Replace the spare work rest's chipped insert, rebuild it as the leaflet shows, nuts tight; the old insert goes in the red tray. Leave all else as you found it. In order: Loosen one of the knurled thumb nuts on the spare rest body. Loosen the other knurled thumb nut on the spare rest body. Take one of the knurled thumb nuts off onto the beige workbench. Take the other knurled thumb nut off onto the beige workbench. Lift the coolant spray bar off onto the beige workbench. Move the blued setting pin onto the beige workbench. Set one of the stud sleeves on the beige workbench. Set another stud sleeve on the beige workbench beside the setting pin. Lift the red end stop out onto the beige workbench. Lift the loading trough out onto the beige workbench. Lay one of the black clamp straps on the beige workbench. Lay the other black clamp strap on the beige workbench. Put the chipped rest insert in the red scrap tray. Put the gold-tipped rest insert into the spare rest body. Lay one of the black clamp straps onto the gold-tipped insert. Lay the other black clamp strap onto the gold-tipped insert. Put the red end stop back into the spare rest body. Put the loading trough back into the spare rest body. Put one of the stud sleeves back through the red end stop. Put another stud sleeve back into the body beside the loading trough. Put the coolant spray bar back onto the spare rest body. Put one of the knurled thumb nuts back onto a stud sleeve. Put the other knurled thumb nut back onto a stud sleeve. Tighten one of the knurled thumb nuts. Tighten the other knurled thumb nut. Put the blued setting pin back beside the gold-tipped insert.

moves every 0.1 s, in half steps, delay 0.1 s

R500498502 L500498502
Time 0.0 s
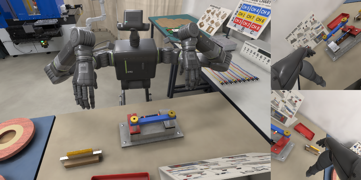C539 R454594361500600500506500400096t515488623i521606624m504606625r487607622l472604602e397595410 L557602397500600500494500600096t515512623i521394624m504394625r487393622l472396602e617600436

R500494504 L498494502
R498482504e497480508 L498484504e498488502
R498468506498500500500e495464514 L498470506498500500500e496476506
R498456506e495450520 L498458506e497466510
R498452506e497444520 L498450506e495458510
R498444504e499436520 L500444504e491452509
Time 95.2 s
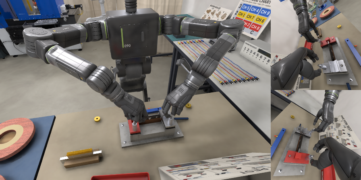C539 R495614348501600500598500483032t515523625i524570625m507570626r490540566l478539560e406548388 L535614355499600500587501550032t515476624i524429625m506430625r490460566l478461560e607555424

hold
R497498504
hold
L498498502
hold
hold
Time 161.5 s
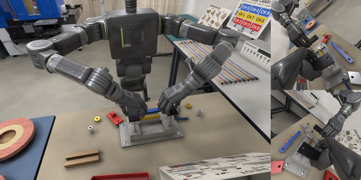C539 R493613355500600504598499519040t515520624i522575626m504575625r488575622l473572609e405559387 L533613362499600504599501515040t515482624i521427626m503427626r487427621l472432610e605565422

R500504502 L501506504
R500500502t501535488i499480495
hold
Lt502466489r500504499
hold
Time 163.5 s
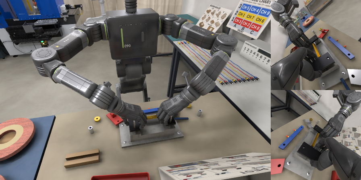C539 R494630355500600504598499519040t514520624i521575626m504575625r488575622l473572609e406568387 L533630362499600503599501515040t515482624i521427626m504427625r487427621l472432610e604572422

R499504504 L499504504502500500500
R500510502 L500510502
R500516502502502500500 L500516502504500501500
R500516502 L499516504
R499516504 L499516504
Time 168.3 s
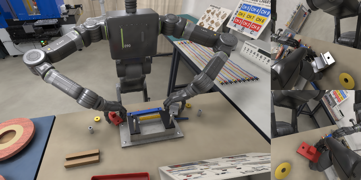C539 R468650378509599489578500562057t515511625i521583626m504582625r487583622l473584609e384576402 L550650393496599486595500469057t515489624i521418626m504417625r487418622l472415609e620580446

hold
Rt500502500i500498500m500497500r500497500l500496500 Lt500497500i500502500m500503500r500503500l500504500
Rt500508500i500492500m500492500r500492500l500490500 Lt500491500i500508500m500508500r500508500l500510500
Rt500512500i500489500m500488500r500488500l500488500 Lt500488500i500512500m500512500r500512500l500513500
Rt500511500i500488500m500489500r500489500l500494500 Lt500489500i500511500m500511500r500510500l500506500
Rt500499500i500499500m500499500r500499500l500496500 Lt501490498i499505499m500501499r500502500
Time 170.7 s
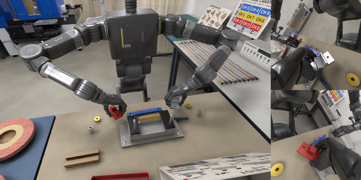C539 R471634376507599490582500558040t516519625i521574626m504574626r487573622l472569609e384569401 L548634390497599488596499474040t516480624i521425626m504425625r487426622l472429609e620573444

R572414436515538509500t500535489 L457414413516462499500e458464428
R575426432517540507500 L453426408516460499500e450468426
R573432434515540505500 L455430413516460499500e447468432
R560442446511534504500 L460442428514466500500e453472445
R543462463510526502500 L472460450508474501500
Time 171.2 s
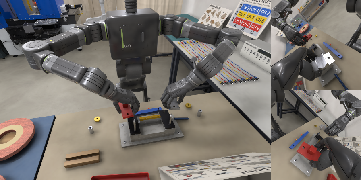C539 R488614360500600502596500529040t515519624i521574626m504574626r487573622l472569609e400560390 L538614369500600502600500505040t515480624i522425626m504425625r488425622l472429609e610565427

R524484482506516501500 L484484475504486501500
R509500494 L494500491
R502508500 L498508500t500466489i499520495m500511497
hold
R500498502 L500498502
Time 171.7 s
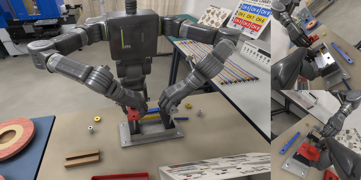C539 R494611355499600507599500517040t515519624i521574626m504574626r487573622l472569609e407559387 L534611361499600506599500517040t515480624i522425626m504425625r488425622l472429609e605563422

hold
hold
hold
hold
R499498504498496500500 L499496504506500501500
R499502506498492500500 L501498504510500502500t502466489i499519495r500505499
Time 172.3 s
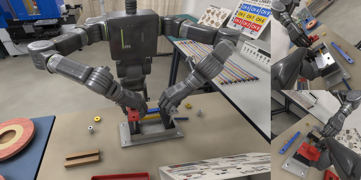C539 R494612354499600506599500517040t515519624i521574626m504574626r487573622l472569609e407559387 L534611361499600506599500517040t514480624i522425626m504425625r488425622l472429609e605563422

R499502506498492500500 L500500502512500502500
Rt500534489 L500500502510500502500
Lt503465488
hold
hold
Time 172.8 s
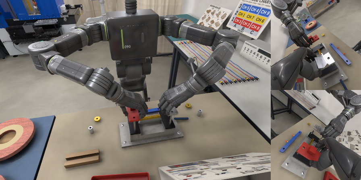C539 R494613355499600505598500521040t515519624i521574626m504574626r487574622l472569609e407560387 L534612362498599514599500517040t514480624i521425626m504425625r487425622l472429609e603565420

Lt503464488i500521495
hold
R499494504
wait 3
R500500502500502500500e504494499 L500500502502502502500t502465488i499520495
R500504502 L500506502502504502500
R502506502500502500500 L500508502
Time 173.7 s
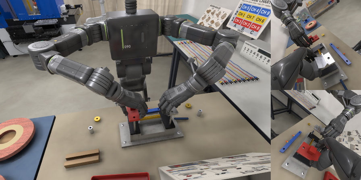C539 R494613355499600505598500521040t515519624i521574626m504574626r487574622l472569609e407560387 L534613362497599514599500516040t515480624i522425626m504425625r487425622l472429609e603565420

R501508504 L499510504
R499502504
R499500504
hold
hold
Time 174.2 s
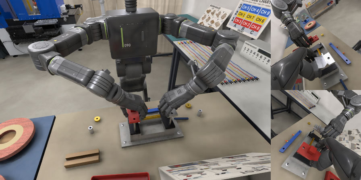C539 R494615355499600505598500520040t515519624i521574626m504574626r487574622l472569609e407560387 L534615362497599514599501515040t515480624i522425626m504425625r487425622l472429609e602565420

hold
R500506502 L499506504
R499518504 L497518504502500502500
R497532504 L499532504
R500536502 L499538504t504465488m500511497
R500538502 L499538504
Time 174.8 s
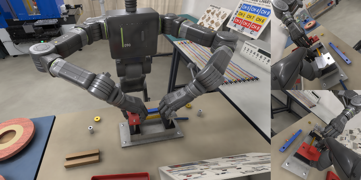C539 R494619355499600505598500520040t515519624i521574626m504574626r487574622l472569609e407562387 L534619362496599515599502515040t514480624i522425626m504425625r487425622l472429609e602568420

R499532504 L497532504
R499524504 L499522504
R499516504 L499516504
R500510502 L499510504
R499508504 L499508504
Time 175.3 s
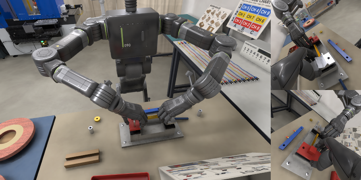C539 R494628355499600505598500520040t515519624i521574626m504574626r487574622l472569609e408567387 L534627362496599515599502515040t515480624i522425626m504425625r487425621l472429609e601572420

R500502502 L499504504
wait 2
R499494504
hold
R497498504e502494498 L499496504
R497504504502500500500 L499502504e495500495
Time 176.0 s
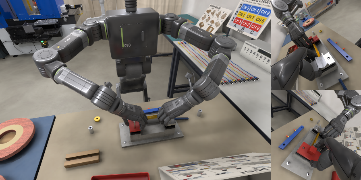C539 R494630355499600505598500520040t515519624i521574626m504574626r487574622l472569609e408568387 L534630362496599515599502515040t515480624i522425626m504425625r487426621l472429609e601573420

R499508504 L500508502502502500500e493502495
R499508504 L498510502e492506497
R499508504t500518496i500490498m500494498r500498500 L497510504t501481496i499510498m500506499r500502500e494506497
R499502504t501500500i500500501m500499500r500499500 Lt499500500i500501500m500501500r500500501
Rt500499500i500501500m500501500r500501500l500501500 Lt500501500i500499500m500499500r500499500l500499500
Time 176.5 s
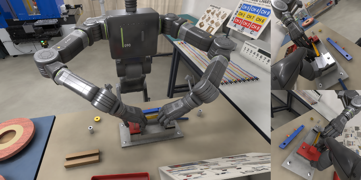C539 R494633355499600506598500520040t514519624i521574626m504574626r487574622l472569609e408569387 L534632362496599515599502514041t515481624i522425626m504425625r487425621l472429609e600574420

R499498504500500500500t500499500i500502500m500502500r500502500l500502500 Lt500501500i500498500m500498500r500498500l500498500
Rt500499500i500502500m500502500r500503500l500503500 L502498502t501501500i500498500m500497500r500497499l500497500
Rt500498500i500503500m500503500r500503500l500504500 Lt501502500i500497500m500497500r500497500l500496500
Rt501493500i500507500m500508500r500508500l500512500 Lt501508500i500493500m500492500r500492500l500489500
Rt501494500i500507500m500506500r500506500l501510500 Lt500507500i500494500m500494500r500494500l501491500
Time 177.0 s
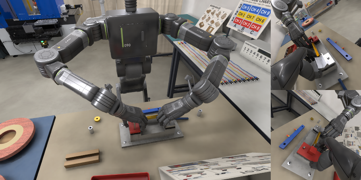C539 R494633355499600506598500520048t514515625i521578626m504578626r487578622l472573609e408569387 L534632362496599516599502514048t515484625i522421626m504421626r487422622l472425609e600574419

Rt500497500 Lt500504500i500497500m500498500r500497500
Rl500504500 Ll500497500
Rt500501500 Lt500499500i499501500
hold
R500498502 L500498502
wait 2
R500480502 L500486502
R500460502 L500472502
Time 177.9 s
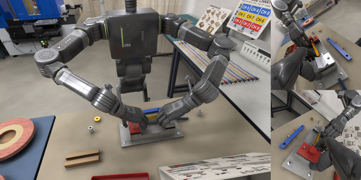C539 R494633355499600506598500520057t515511625i521584626m504583626r487583622l473585609e408569386 L534632362496599516599502514057t515489625i521418626m504418626r487417622l472415609e600574419

R500426500 L500446502
R498408502i500498500 L499428504
R498414502e496456499 L500416502e506460501
R499440504 L500418502e502460498
R500470502 L500436502e500470498
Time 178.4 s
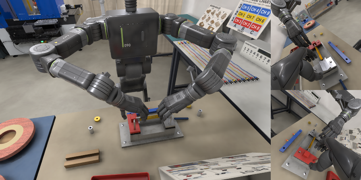C539 R494616355499600505598500520057t515511625i521582626m504583626r487583622l473585609e407561387 L534619362496599515599502514057t515489625i521418626m504418626r487417622l472415609e602568420

L500460502e498484498
L500482502500500500500e498492498
hold
hold
hold
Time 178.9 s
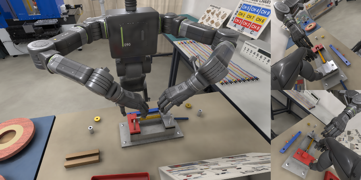C539 R494613355499600506598500520056t515511625i521582626m504583626r487583622l473585609e407559387 L534610362496599515599502514057t515489625i521418626m504418626r487417622l472415609e602564419

hold
Lt500502500i501497500m500499500r500501500
Lt500509501i501489501m501493501r501516495l501506500
Lt500517500i502481500m502484501r501532480l504528494
Lt500519498i502482498m502480499r502539457l507545472
Lt500514497i502489497m502484498r502525455l505536456
Lt500507498m501491499l502515460
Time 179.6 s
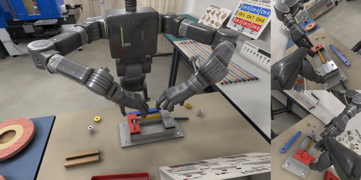C539 R494613355499600506598500520056t515511625i521582626m504583626r487583622l473585609e407559387 L534610362496599515599502514094t515507624i523398626m506400626r489457589l478455592e602564419

Lr501501490
Lr500500498
Lr500500498l501500498
Lr500499496
Ll500500499
Lr500500498
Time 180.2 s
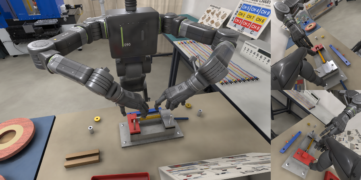C539 R494613355499600506598500520056t515511625i521582626m504583626r487583622l473585609e407559387 L534610362496599515599502514096t515512623i523398626m506394625r490460568l479461560e602564419

hold
Rt500498500i500503500m500501500r500499500
Rt500492501i501511501m501506501r501488497l501494500
Rt500484500i502515500m502515500r501468481l503475495
Rt500481499i503519498m502520500r502460457l506455474
Rt500485498m502517499r502473452l505463455
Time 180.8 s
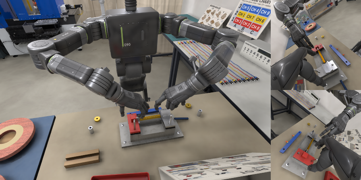C539 R494613355499600506598500520080t515499625i522595627m505593626r488558610l475566607e407559387 L534610362496599515599502514096t515512623i523398626m506394625r490460566l478461560e602564419

Rr502490469l502483459
Rr501499489l501498480
Rr500500498
Rr500501496l500501497
Rl500501497
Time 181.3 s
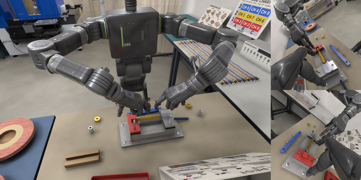C539 R494613355499600506598500520096t515488623i524605625m507606625r490539569l479538563e407559387 L534610362496599515599502514096t515512623i523398626m506394625r490460566l478461560e602564419

Rr500500498
hold
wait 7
R485504505498504500500t500510502i500495501m500495500 L512504510498496500500t500490502i500502500m500505500
R462512506498508500500t500516502i500489501m500489500 L533512518496492499500t500484502i500508500m500511500
R427524509498514500500t500516501i500489500m500488500 L565526534494486499500t500484501i500508499m500511500
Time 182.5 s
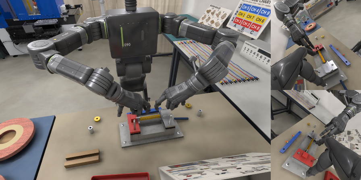C539 R493613355499600505598500519096t515490623i524603625m507605625r490540567l479539560e406559387 L535610362496599515599502515096t515510623i523400626m506395625r490460566l478461560e603564420

R400532513498520500500t500511500m500488500 L589536546492480497500t500489500m500512500
R381538516496524499500t500510500i500493499m500488500 L604546555491476496500t500490500i501507499m500512500e574506596
R375540516496524499500t500512500i500489500m500488500e406508571 L610548558491476496500t500488500i500512500m500512500
R371546516498524502500t500513500i500488500m500488500 L615550559491474496500t500488500i500513500m500512500
R374544514498526502500t500510500i500488500m500488500 L614550557491474494500t500490500i500512500m500512500
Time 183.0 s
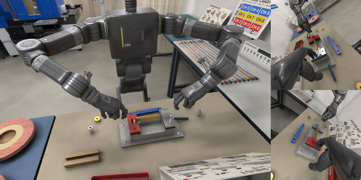C539 R468622358500600503600500502059t515512625i524586625m506585626r490540567l479539560e384562401 L557620373497600507595501532059t515488625i524414625m506415625r490460566l478461560e620566441

R380546513498524502500t500507500i500488500m500489500 L608552554493476495500t500497500i500508500
R392548511496520499500t501508498i500494499m500495498r500501499l500500499 L595552547495480495500t500491498i500506499m500505498r500500499l501499499
R428546507498514500500t500499500i500499500m500498500 L565548532497486495500t500500499i500501500m500502500l501500500e513498553
R465540504t500503499i500497499m500497499 L530540515496494497500t500497499i500502500m500502500
R492524499500502502500t501516496i499490498m500490498r500500498l500500498 L508526503t501484496i499509499m500509498r500499498l500500498
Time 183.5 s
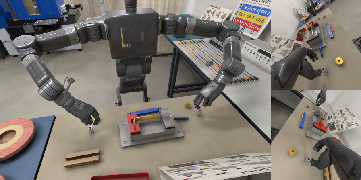C539 R441634361501600500599499483033t516524624i524572625m506572624r490540566l479539559e369565419 L582633385500600501587500549034t515476624i524427625m506427624r490460566l479461559e628568464

R498510498t500501500i500499500m500499500r500500501l500500501 Lt500501501i500501500m500501500r500500501l500499500
Rt501510498i499496500m500496499r500500499l501500499 Lt500496500i500503500m500503500r500500501
Rt499491502i501504501m500505501r500500501l501500501 Lt499508502i501497501m500497502l500500501
Rm500503501 Lm500499501
R500506502l500500501 L499506504
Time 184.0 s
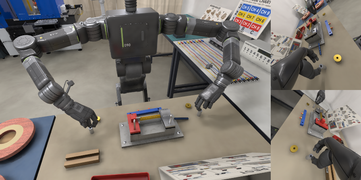C539 R440637360500600500598500482020t516532623i523567625m506567624r490540565l479539559e369566419 L583637385500600500587500550026t515472624i523431625m506431625r490460566l479460559e628568465

R500520502 L499520504
R502534502 L499534504502498500500
R502538502 L500538502
R502536502 L500536500500500500500
R500532502 L500534502
